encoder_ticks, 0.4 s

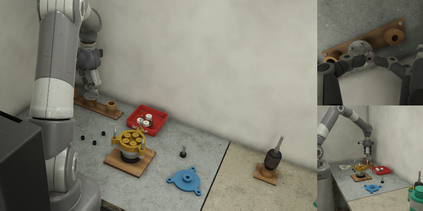R joints -27 32 -3 90 -15 66 -60, 598 257 92, 1 2 -100, 42 91 2, 16, tips 0 -21 158, 30 107 171, 0 18 160, -30 95 176. Torso joints 654. Camera -376 -415 853, 77 28 -58, 41 -90 11
1738,2413,2014,3078,1877,2803,1367,16,0,-21,158,30,107,171,0,18,160,-30,95,176,654

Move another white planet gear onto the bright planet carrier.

1739,2426,2018,3091,1887,2770,1379,1,0,-16,155,30,108,171,0,11,156,-30,94,176,654
